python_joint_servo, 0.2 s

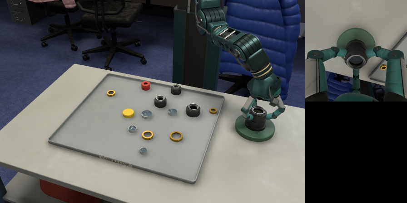R joints -35 30 74 29 -76 133, 465 336 64, 0 -1 -100, -13 -99 1, 49, tips 0 -33 142, 28 16 141, -28 16 139. Torso joints 793. Base. Camera 1368 308 755, -75 -28 -60, -34 94 -1
arm.servo_j([-0.618, 0.516, 1.292, 0.504, -1.328, 2.319])
arm.gripper.move(0.049)
arm.move_thumb(0.000, -0.033, 0.142)
arm.move_index(0.028, 0.016, 0.141)
arm.move_middle(-0.028, 0.016, 0.139)
torso.move(0.793)
base.move(0.000, 0.000, 0.000)

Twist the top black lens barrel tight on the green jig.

arm.servo_j([-0.670, 0.458, 1.387, 0.264, -1.195, 2.743])
arm.move_thumb(0.000, -0.035, 0.144)
arm.move_index(0.029, 0.017, 0.143)
arm.move_middle(-0.029, 0.017, 0.141)
